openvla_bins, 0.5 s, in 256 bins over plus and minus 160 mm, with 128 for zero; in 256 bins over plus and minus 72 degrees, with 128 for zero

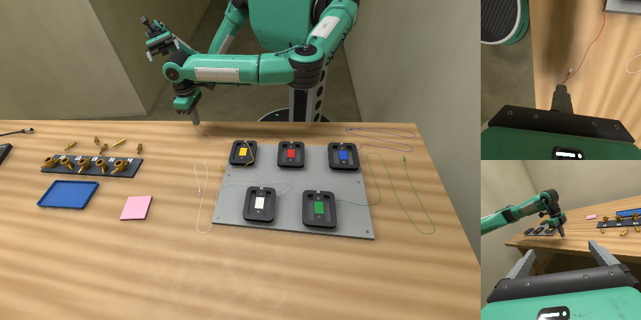R -307 -429 989, 38 75 -54, -90 43 -3, 110. L -162 -141 880, 14 67 73, -28 74 -62, 0. Camera 586, -13 -66 -74

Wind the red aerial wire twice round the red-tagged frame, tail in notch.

128 128 128 128 128 128 255 100 125 140 129 130 130 0
